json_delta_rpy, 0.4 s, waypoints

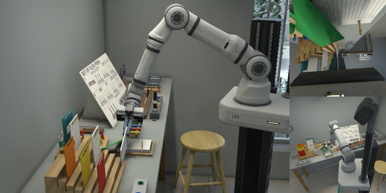R 477 -406 895, 83 26 -49, -33 94 -5, 4. Base. Camera 1723 303 1531, -85 -43 -32, -45 89 0

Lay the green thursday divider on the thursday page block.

{"arm": {"position": {"x": 57.4, "y": 12.4, "z": 31.3}, "rotation": {"roll": -5.8, "pitch": 24.6, "yaw": -0.7}, "grip": 0.04}, "base": {"forward": 0.2, "left": 0.0, "turn_left": 0.0}}
